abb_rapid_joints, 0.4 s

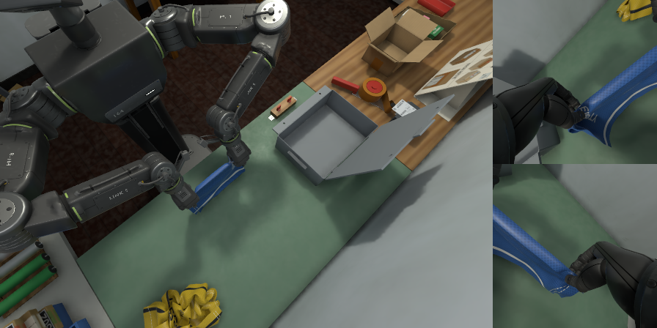R joints 105 30 -116 120 68 -68 96, 440 -58 197, -25 1 -97, 97 0 -25, 1, tips 15 31 104, 17 45 105, 3 45 105, -11 41 102, -23 41 92. L joints 105 44 -117 125 66 -68 88, 441 129 199, -25 0 -97, -97 -1 25, 0, tips 15 -31 104, 17 -44 105, 3 -43 104, -11 -39 103, -23 -40 92. Torso joints 781. Base. Camera 690 -35 951, -26 23 -94, 67 74 -1
T_ROB_R: MoveAbsJ [105.2,29.9,-115.9,120.4,67.9,-68.1,96.3], vmax, fine, tool0;
T_ROB_R: g_MoveTo 1.0;
T_ROB_R: Set_thumb [14.7,31.4,103.6];
T_ROB_R: Set_index [17.2,44.8,105.4];
T_ROB_R: Set_middle [3.2,45.4,104.8];
T_ROB_R: Set_ring [-10.9,40.6,102.4];
T_ROB_R: Set_little [-22.7,41.4,91.8];
T_ROB_L: MoveAbsJ [105.5,43.8,-117.1,125.0,65.7,-67.7,87.8], vmax, fine, tool0;
T_ROB_L: g_MoveTo 0.4;
T_ROB_L: Set_thumb [15.0,-30.6,103.7];
T_ROB_L: Set_index [17.1,-44.0,105.5];
T_ROB_L: Set_middle [2.9,-43.3,104.4];
T_ROB_L: Set_ring [-10.9,-39.0,102.7];
T_ROB_L: Set_little [-23.2,-39.7,91.8];
Set_torso [781.1];
Set_base [0.0,0.0,0.0];

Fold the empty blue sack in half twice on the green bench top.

T_ROB_R: MoveAbsJ [109.3,30.7,-115.0,123.7,80.0,-68.8,93.8], vmax, fine, tool0;
T_ROB_R: g_MoveTo 0.0;
T_ROB_R: Set_thumb [13.8,39.0,101.3];
T_ROB_R: Set_index [17.0,39.5,103.0];
T_ROB_R: Set_middle [3.3,43.3,103.8];
T_ROB_R: Set_ring [-10.8,39.9,102.1];
T_ROB_L: MoveAbsJ [108.9,45.2,-115.5,128.3,77.8,-70.6,84.7], vmax, fine, tool0;
T_ROB_L: g_MoveTo 0.0;
T_ROB_L: Set_thumb [13.9,-39.1,100.7];
T_ROB_L: Set_index [17.2,-38.5,103.2];
T_ROB_L: Set_middle [3.1,-41.6,103.6];
T_ROB_L: Set_ring [-10.5,-37.8,101.7];
T_ROB_L: Set_little [-22.7,-40.5,91.7];
Set_base [0.1,0.0,0.0];
